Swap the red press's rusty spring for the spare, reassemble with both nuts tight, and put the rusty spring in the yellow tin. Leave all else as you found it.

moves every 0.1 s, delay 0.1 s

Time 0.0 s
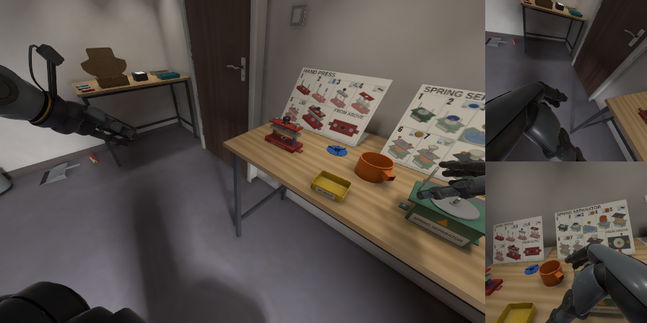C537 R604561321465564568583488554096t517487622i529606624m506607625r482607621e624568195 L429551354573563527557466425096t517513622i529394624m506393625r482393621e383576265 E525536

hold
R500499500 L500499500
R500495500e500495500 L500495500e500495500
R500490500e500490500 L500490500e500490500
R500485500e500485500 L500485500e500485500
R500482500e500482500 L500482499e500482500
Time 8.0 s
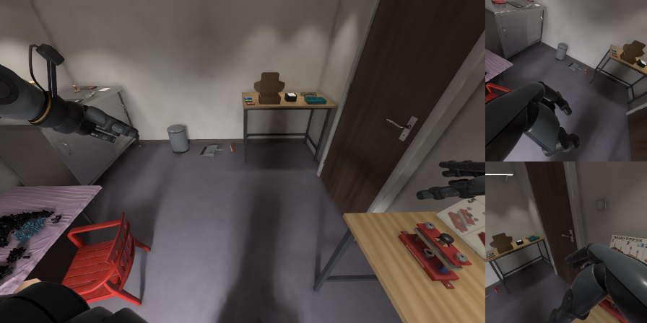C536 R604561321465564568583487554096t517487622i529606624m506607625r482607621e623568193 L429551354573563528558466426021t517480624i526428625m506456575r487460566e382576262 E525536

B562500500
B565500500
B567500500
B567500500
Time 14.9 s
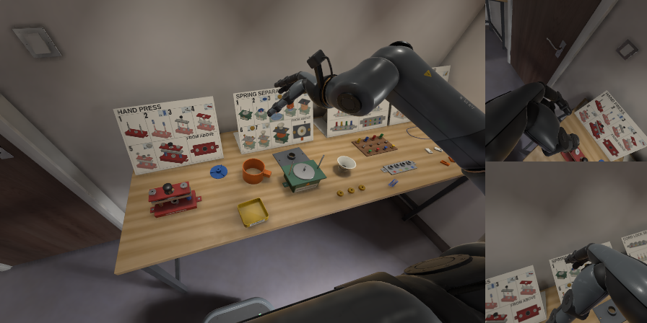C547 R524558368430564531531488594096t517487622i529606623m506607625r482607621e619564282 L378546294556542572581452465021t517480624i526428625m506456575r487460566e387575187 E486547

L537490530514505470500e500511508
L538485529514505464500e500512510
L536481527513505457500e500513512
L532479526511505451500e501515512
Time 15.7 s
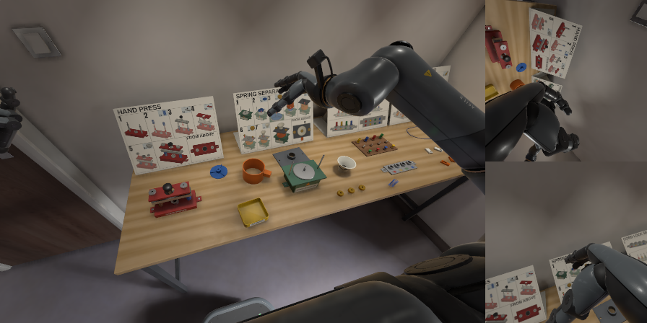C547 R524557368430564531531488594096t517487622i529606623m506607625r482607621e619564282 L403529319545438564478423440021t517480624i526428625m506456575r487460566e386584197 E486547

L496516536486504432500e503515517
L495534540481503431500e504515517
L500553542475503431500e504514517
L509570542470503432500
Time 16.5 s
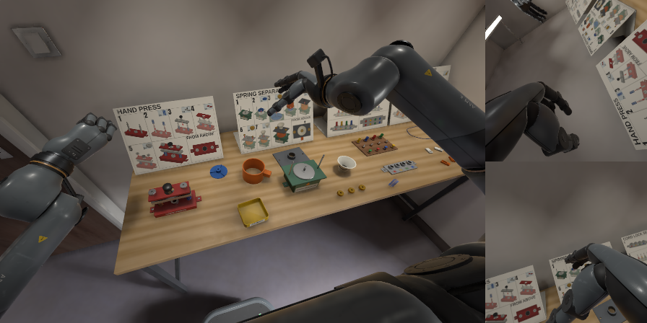C547 R524557368430564532531488594096t517487622i529606623m506607625r482607621e619564282 L402575352455521587420535450021t517480624i526428625m506456575r487460566e388595213 E486547

L512563506466488457500
L510547501469488467500
L507531499472490476500e495493523
L508521497475493482500e497495523
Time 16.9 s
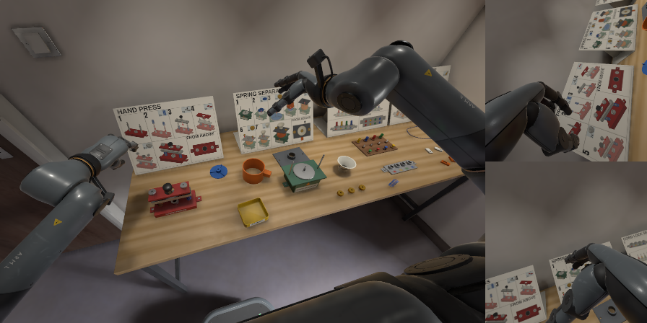C547 R524557368430564532531488594096t517487622i529606623m506607625r482607621e619564282 L406602353473579554458541419021t517480624i526428625m506456575r487460566e387595223 E486547

L512515494477495485500e499497522
L514511491479497488500e500498520
L515508490481499491500e500497517
L515506490484500492500e500497515
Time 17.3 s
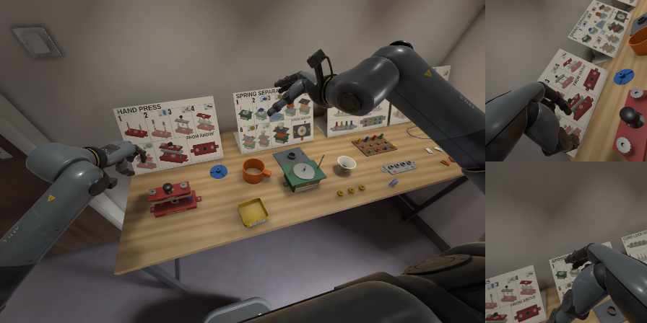C547 R524557368430564531531488594096t517487622i529606623m506607625r482607621e619564282 L411609350488596526470522407021t517480624i526428625m506456575r487460566e387594232 E486547

L513503490486501493500e501497513
L510502491489502495500e501498511
L508501493492501497500
L506500495494501498500
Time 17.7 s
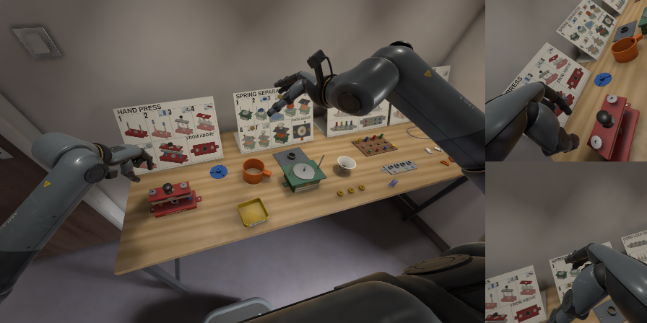C547 R524558368430564531531488594096t517487622i529606623m506607625r482607621e619564282 L418611344499600504471503404021t517480624i526428625m506456575r487460566e387592238 E486547

hold
hold
hold
L498513497t500499500
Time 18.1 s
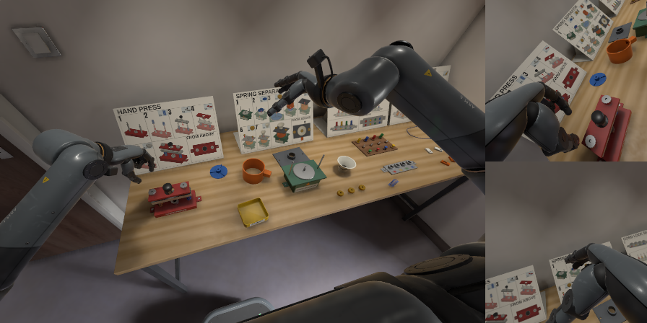C547 R524557368430564531531488594096t517487622i529606623m506607625r482607621e619564282 L419611343500600500470500405021t517480624i526428625m506456575r487460566e387592239 E486547

L497526495500501500500
L496535494
L496536495500501500500
L497530496
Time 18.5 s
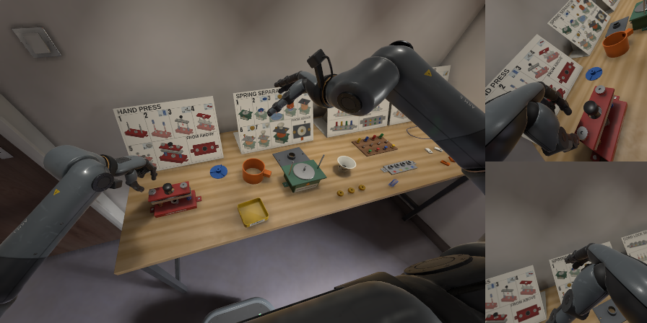C547 R524557368430564531531488594096t517487622i529606623m506607625r482607621e619564282 L418623341500600500469500405020t517479624i526428625m506456575r487460566e388595235 E486547

L499520498
L500515499
L500511500
L500506500
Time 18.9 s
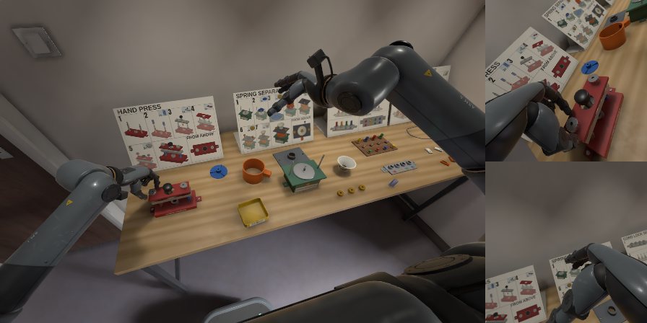C547 R524557368430564531531488594096t517487622i529606624m506607625r482607621e619564282 L417632340500600500468500405020t517479624i526428625m506456575r487460566e389597232 E486547

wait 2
L500500500
L500502500
L501504500
L500505500
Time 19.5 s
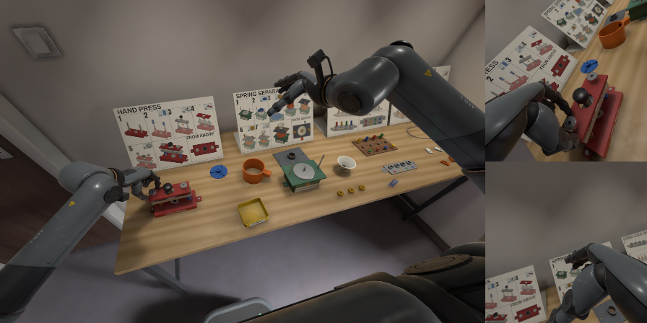C547 R524557368430564531531488594096t517487622i529606623m506607625r482607621e619564282 L417633341500600500468500405020t517479624i526428625m506456575r487460566e390598232 E486547

L500505500
L500505499
L500500500
hold
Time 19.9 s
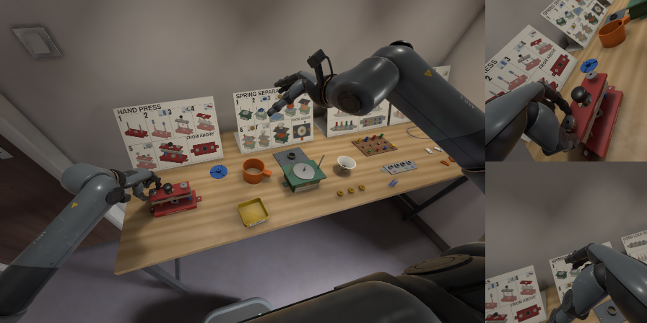C547 R524557368430564531531487594096t517487622i529606623m506607625r482607621e619564282 L417634341500600500469500405020t517479624i526429625m506456575r487460566e390598231 E486547

Li500501500
hold
L500500499
hold
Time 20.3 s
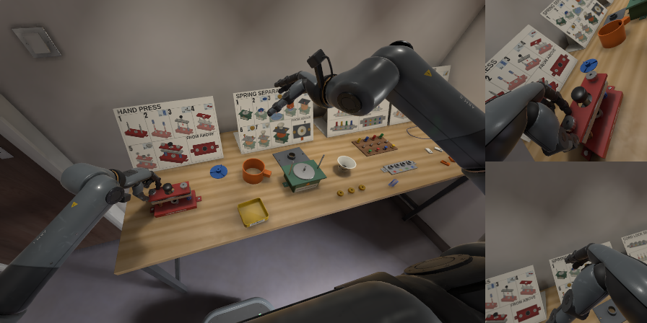C547 R524557368430564531531488594096t517487622i529606623m506607625r482607621e619564282 L417634341500600500468500405020t517479624i526429625m506456575r487460566e390598231 E486547

Lt500497500i500501500
L500499501t500494500i500504500
Lt500499500
L500499501i500505500
L500499501i500505500
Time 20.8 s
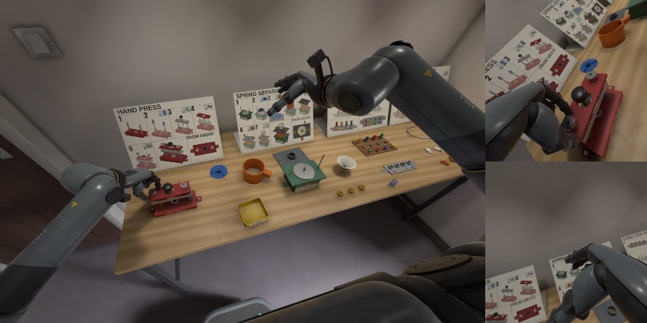C547 R524557368430564531531488594096t517487622i529606623m506607625r482607621e619564282 L417634341500600500469500405018t517478624i525432625m506456575r487460566e390598232 E486547

Lt500494499i500503499m500500499
L500500500500498500500t500490498i499506498m500500498r500500499
L499499499500492500500t500488498i499508498m500500497r500500497
L499499499500486500500i499509498m500500497
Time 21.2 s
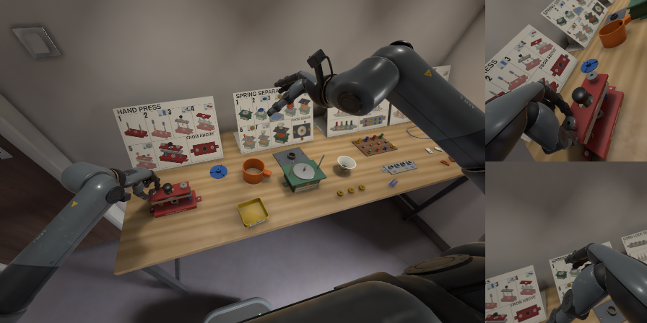C547 R524557368430564531531488594096t517487622i529606623m506607625r482607621e619564282 L417634341500600500469500405013t517475624i525434625m506456575r487460566e390598232 E486547

L499499499500475500500t501491498i499510497m500500497r500500497
L499499499500465500500t502490497i499512496m500500497r500499498
L498500498500460500500t502488497i499514496r500499498
L498500498500460500500m500500498
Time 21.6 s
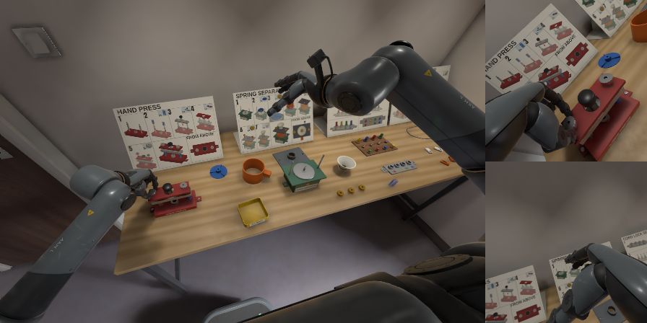C547 R524557368430564531531488594096t517487622i529606623m506607625r482607621e618564282 L417634341500600500506500400009t516471623i525435625m506456570r487460562e395604231 E486547

L498499499500473500500t503487497i499515495
L498499499500489501500t503486496i499516494r500500499
Lt503484495i499517494m500500499
hold
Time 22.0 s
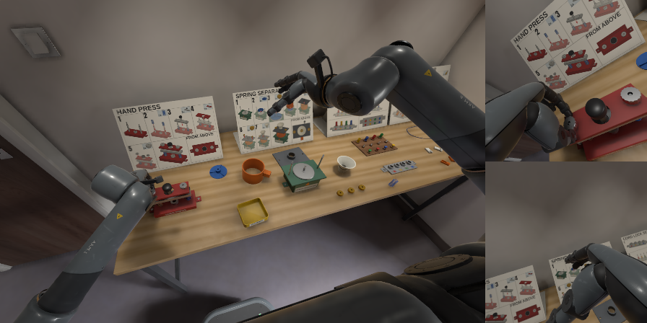C547 R524558368430564531531488594096t517487622i529606623m506607625r482607621e618564282 L417634340500600500545500410009t517471623i525436625m506456569r487459561e402610234 E486547

Lt502485496i499515495m500500499r500500499
L499499499t501494499i500507498
L500500500t500501500i500500499m500500501r500500501
L501500500t500501500i500499500m500500501r500500501
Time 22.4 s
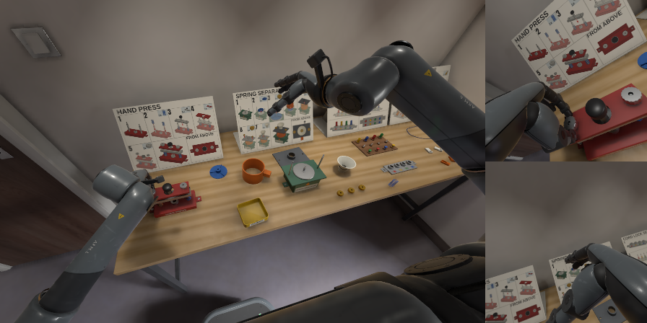C547 R524557368430564531531488594096t517487622i529606623m506607625r482607621e618564282 L417634340500600500545500411009t517472623i525435625m506456568r487459560e403610234 E486547

Lt500502500i500499500
Lt500502500i500498500
L500499500t500504500i500497500
L499499500500503500500i500496500
L498500499500506500500t500503500i500498500m500500502r500500501
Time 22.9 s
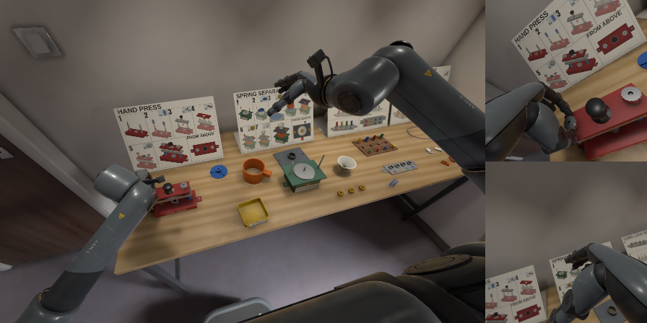C547 R524557368430564531531488594096t517487622i529606623m506607625r482607621e619564282 L418634340500600500544500410014t517475623i525432625m506456568r487459561e403610234 E486547

L498500499500509499500i500499500m500500504r500501503
L499500500500510499500m500500505r500501504
L500500500500507500500r500501504
Lm500500502
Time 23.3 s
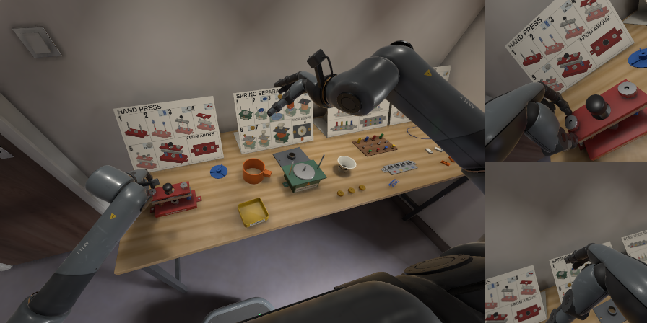C547 R524557368430564531531488594096t517487622i529606623m506607625r482607621e619564282 L417634340500600500533500406018t516477623i526430625m506456572r487460564e401608233 E486547

Lm500500501
L500500500i500499500m500500501
hold
L506501500
L513501500
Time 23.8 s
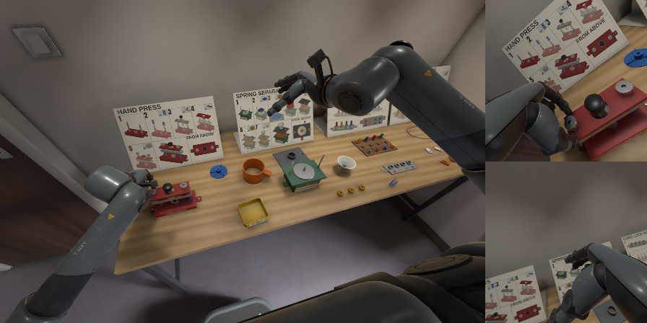C547 R524557368430564531531488594096t517487622i529606623m506607625r482607621e619564282 L417634340500600500531500405018t516477623i526429625m506456575r487460566e400608232 E486547

L512500495
L506500488
L499500489
L492500495
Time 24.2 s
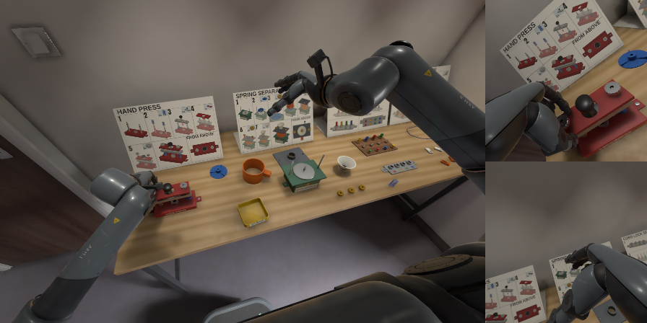C547 R524558368430564531531488594096t517487622i529606623m506607625r482607621e618564282 L421634338500600500531500405018t516477623i526429625m506456575r487460566e401609231 E486547

L487500498i500504500
L484500498
R498499499 L483501495i499508499
L485501494500498500500i499510498
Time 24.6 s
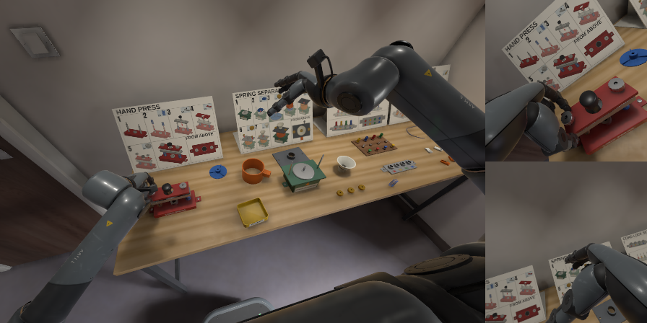C547 R524558368430564531531488594096t517487622i529606623m506607625r482607621e618564281 L418634337500600500531500405022t516478623i526423626m506456575r487460566e400608228 E486547

R499499498 L490500509i499511498
L493500529i499510498
R502501501 L501500528i500501500
L508500512i500497501
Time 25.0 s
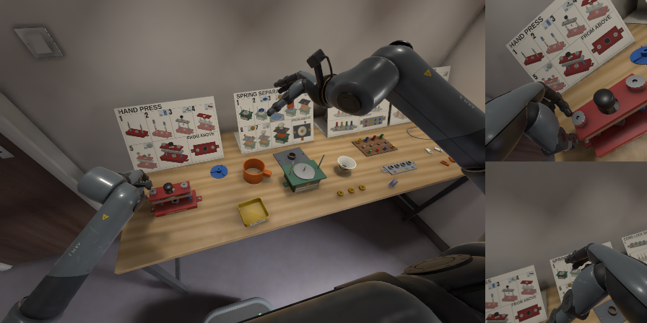C547 R524557368430564532531487594096t517487622i529606623m506607625r482607621e619564283 L413634342500600500532500405016t516478623i525434624m506456575r487460566e400608234 E486547

L514499502i501496501
L519499502t505497500i500497501
R502500500 L521500505500499500500t508496500
L519500507500499500500t510492500
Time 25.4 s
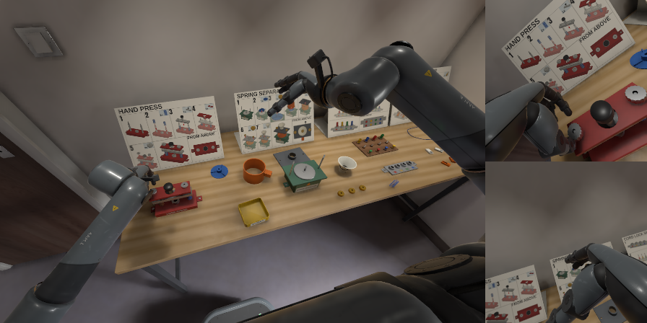C547 R524557368430564532531487594096t517487622i529606623m506607625r482607621e619564282 L417634345500600500532500405024t510484623i526430625m506456575r487460566e402608238 E486547

L513500501t509489500
L505500491t504492500
R497498498 L500500483t499499500e496500486
R497498497 L499499481t497502500e495499485
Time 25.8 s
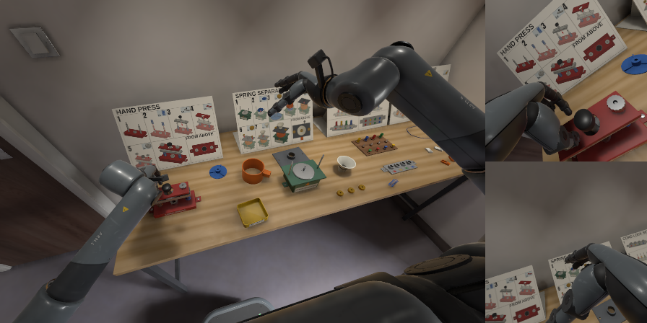C547 R524558368430564531531488594096t517487622i529606623m506607625r482607621e618564281 L422634344500600500533500406016t521476624i526429625m506456575r487460566e403609237 E486547

L501500482500499500500t497503500
R500501501 L502500485t498502500
L498500491
R500500500 L492500497
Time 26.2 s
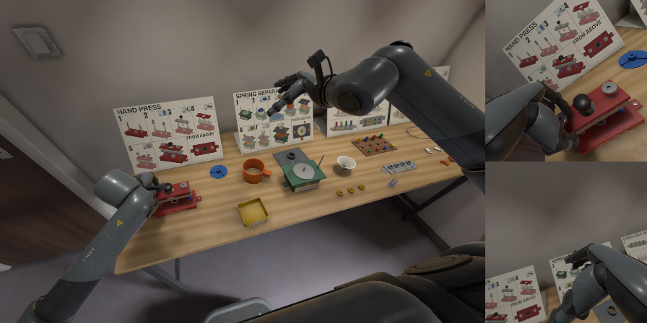C547 R524557368430564531531488594096t517487622i529606623m506607625r482607621e619564282 L423634337500600500534500406018t517478624i526429625m506456575r487460566e402610231 E486547

R500499499 L486500499
L480500497i500502499
R497499499 L475501494500498501500
R495499499 L477502493i499509499
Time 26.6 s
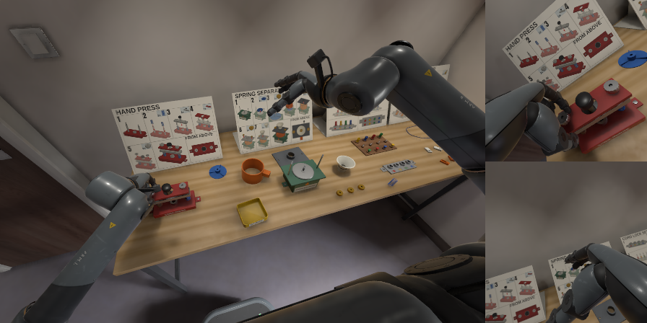C547 R524558368430564531531488594096t517487622i529606623m506607625r482607621e618564281 L419633336500600500533500405022t517478624i526422626m506456575r487460566e400609228 E486547

L484501509499498500500i499513498
L492500530i499511498
R504501501 L503499530i500502500
R505502503 L511500515i500498501
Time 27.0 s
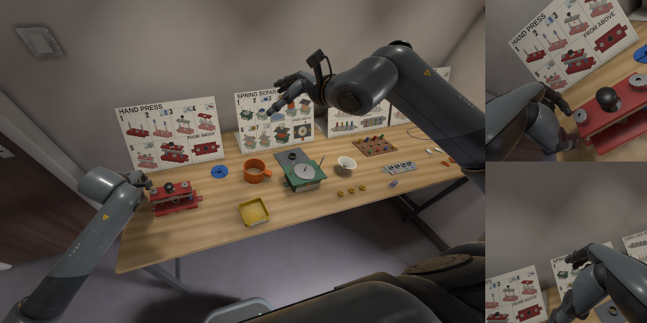C547 R524557368430564532531487594096t517487622i529606624m506607625r482607621e619564283 L413634342500600500535500406017t517478624i525432624m506456575r487460566e400608234 E486547

L515500504i500497501
L518499502
L520499505t508495500i500499500
R503501502 L519499507501499500500t510492500
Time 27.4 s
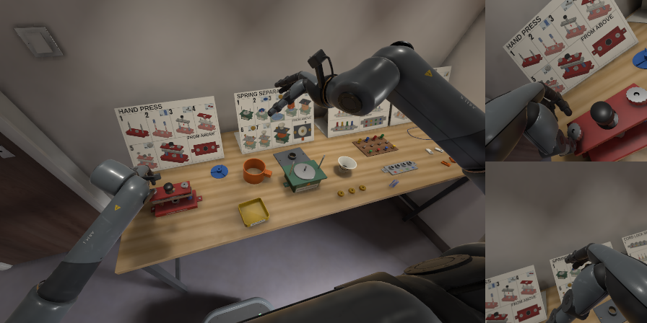C547 R525557368430564532531487594096t517487622i529606623m506607625r482607621e619564282 L417634345500600499535499406024t510484624i526430625m506456575r487460566e403608238 E486547

L512500502t508489499
L505501491
R496499498 L500500483500499499500t499499500
L500499481t497502500e496500485
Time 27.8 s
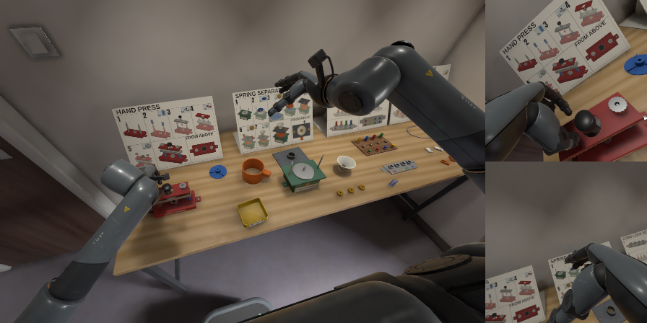C547 R524558368430564531531488594096t517487622i529606623m506607625r482607621e618564281 L422634344499600500536500407016t520476623i526430625m506456575r487460566e403610237 E486547

L502499483
L503500485
R501501502 L498500491
L491500497
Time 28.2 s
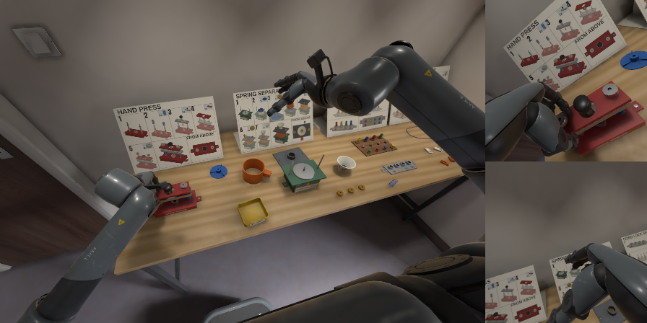C547 R524557368430564531531488594096t517487622i529606623m506607625r482607621e619564282 L423634337500600500536500407018t517477623i526430625m506456575r487460566e402610231 E486547

L485501498500499500500
R499499499 L479501497
R497499499 L476501494
R495499498 L478502492499498501500i499508499
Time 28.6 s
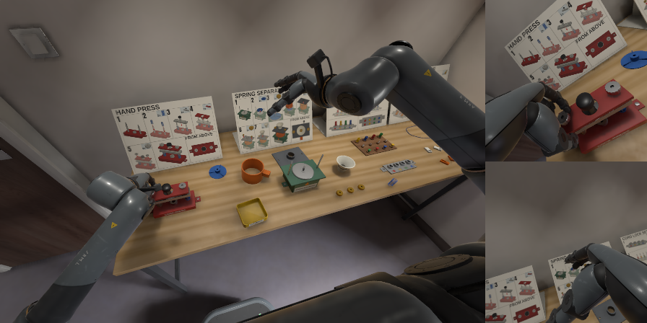C547 R524558368430564531531488594096t517487622i529606623m506607625r482607621e617564281 L419633336501600501536500407022t517478623i526422626m506456575r487460566e400609228 E486547

R496498497 L485501508i499512499
R500499498 L492499530500499500500i499510499
R504501502 L502499531i500501500
R505502503 L510501515i500498500
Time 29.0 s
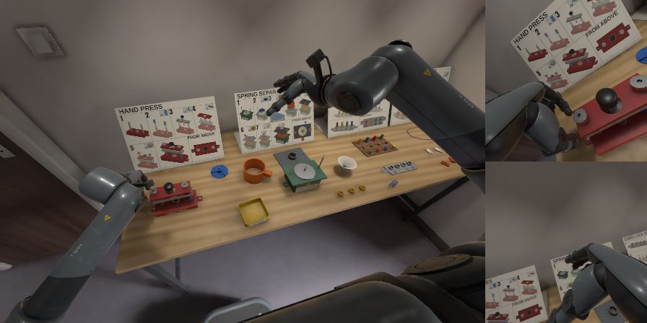C547 R524557368430564532531487594096t517487622i529606623m506607625r482607621e619564283 L413633342500600500537500407017t517478623i525432625m506456575r487460566e401608234 E486547

L515500504
L519499502t505497501
L520500505t508496501
L519500508t510492500
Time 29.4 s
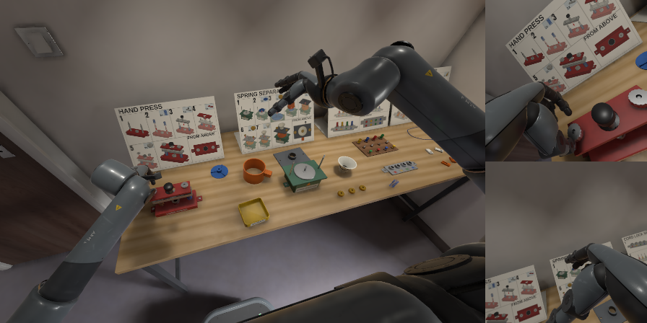C547 R525557368430564532531487594096t517487622i529606623m506607625r482607621e619564282 L416634345500600499538500407023t510482623i526430625m506456575r487460566e403609238 E486547

L512500502500499500500t508489500
L505500491
R497499498 L501500483500499500500t499500500e496500486
L500500481t497502500
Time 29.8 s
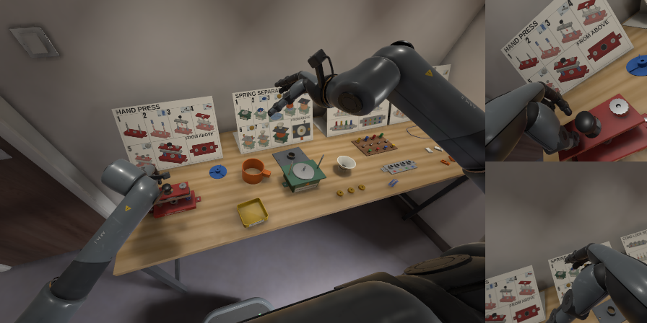C547 R524558368430564531531488594096t517487622i529606623m506607625r482607621e618564281 L422633344500600500538500407016t520476624i526430625m506456575r487460566e404610237 E486547

R498499499 L502500483
L503500485
L498500491
L491500496500499500500
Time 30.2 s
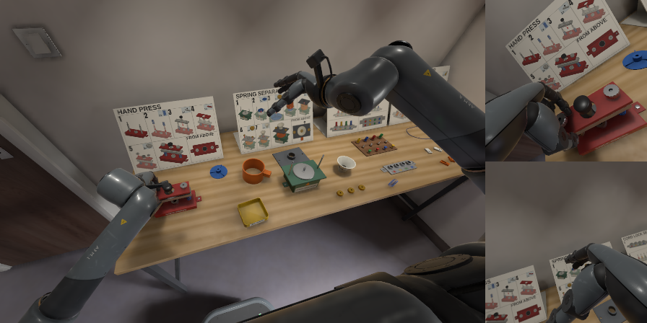C547 R524557368430564531531488594096t517487622i529606623m506607625r482607621e618564282 L423634337500600500539500408018t517477624i526430625m506456575r487460566e403610232 E486547

R500500499 L486500497
L480500496
R497499499 L475501493
L476502491i499508499
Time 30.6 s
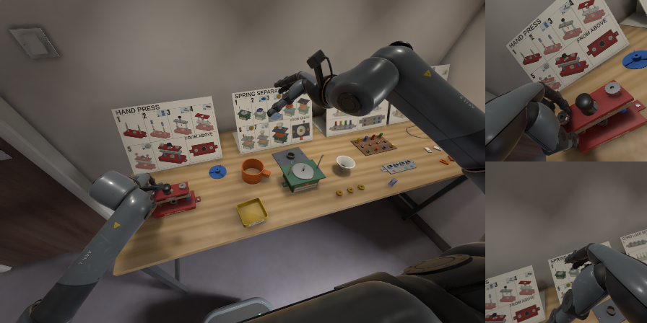C547 R524558368430564531531488594096t517487622i529606623m506607625r482607621e617564281 L419633336500600501538500407022t517478624i526423626m506456575r487460566e400609229 E486547

R495498498 L487501491i499512499
R500499498 L497499496500499500500i499511499
R505500500 L503499501i500502500
R505501501 L504500503i500498500
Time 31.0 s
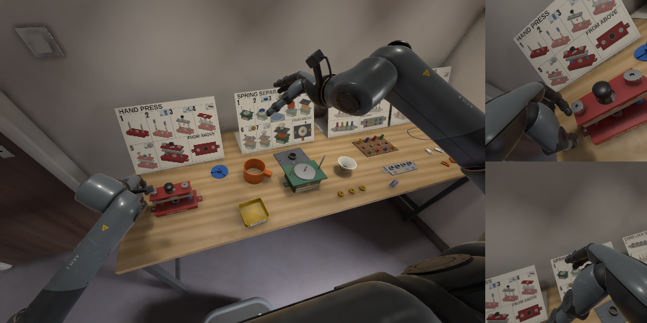C547 R524557368430564532531487594096t517487622i529606623m506607625r482607621e619564283 L414634334500600500540500408017t517478624i525432625m506456575r487460566e401609227 E486547

hold
R499500499 L501500502i501496501
L500500514
L499500529i500496501
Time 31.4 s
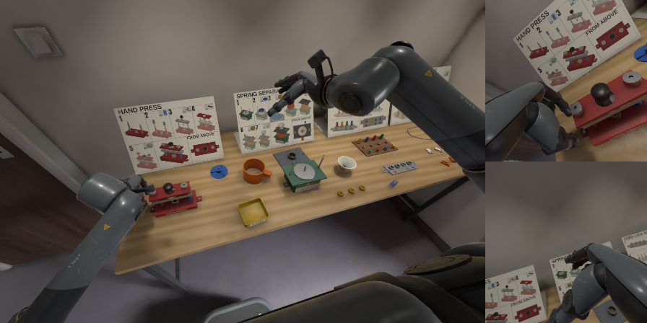C547 R524558368430564531531487594096t517487622i529606623m506607625r482607621e619564282 L415634334500600500540500408017t517478624i525431625m506456575r487460566e401609227 E486547

L502500527i500498500
R500500502 L506500515i500500499
R498499500 L509500506
L513500505501499499500i500501500
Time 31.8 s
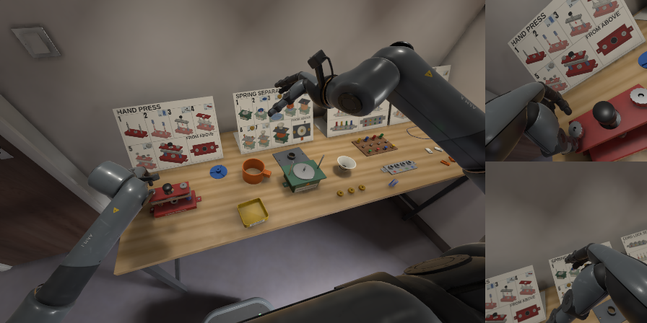C547 R524558368430564531531488594096t517487622i529606623m506607625r482607621e619564281 L414634343500600499540500408024t514482624i526428625m506456575r487460566e401608236 E486547

L516500508t506493499
L515500509t507491499
L510500502500499501500t506489499
L505500491t503492499
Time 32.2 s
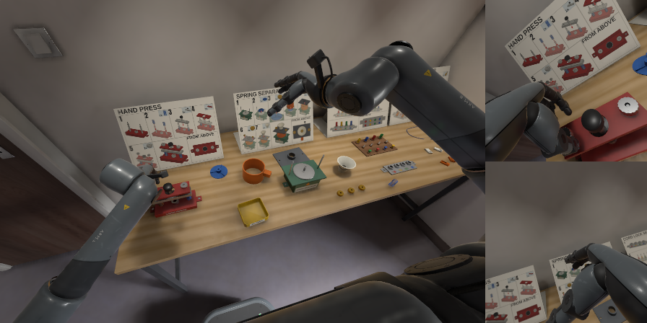C547 R524557368430564532531487594096t517487622i529606623m506607625r482607621e619564282 L420634346500600500540500409025t516484624i526429625m506456575r487460566e404610240 E486547

L503499484t499500500
L503499482t497503501e496501486
R500500499 L503500484
L503501485t499502500
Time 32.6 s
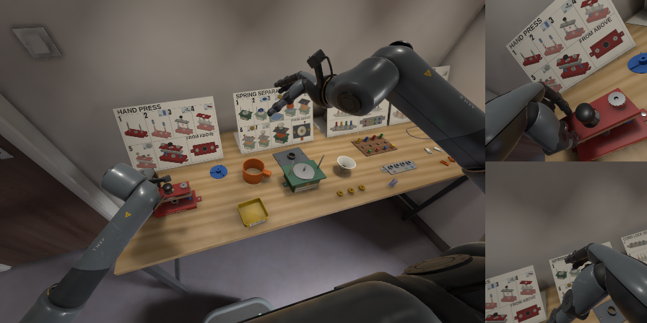C547 R524557368430564531531487594096t517487622i529606623m506607625r482607621e619564282 L423633341500600500541500409017t518476623i526429625m506456575r487460566e404610236 E486547

L498500491
L492500496
L486500497500499500500
L480500496
